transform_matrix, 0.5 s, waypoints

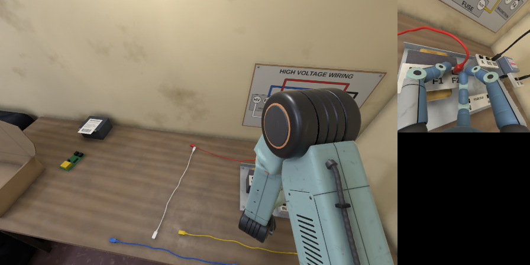R 443 -62 112, 76 -52 -39, -55 -84 4, 16, tips 0 -35 146, 11 6 148, -2 0 146. Base. Head 3 44. Camera 53 213 744, 72 4 -70, 5 -100 0
matrix: 0.350 -0.546 0.761 0.443 -0.181 -0.837 -0.517 -0.062 0.919 0.043 -0.391 0.112; gripper: 0.016; thumb: 0.000 -0.035 0.146; index: 0.011 0.006 0.148; middle: -0.002 0.000 0.146
base: 0.000 0.000 0.000
head: 0.053 0.769

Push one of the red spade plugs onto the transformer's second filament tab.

matrix: 0.304 -0.695 0.651 0.415 -0.243 -0.718 -0.652 -0.041 0.921 0.040 -0.388 0.136; gripper: 0.026; index: 0.007 0.004 0.146; middle: -0.013 0.014 0.153
head: 0.055 0.771
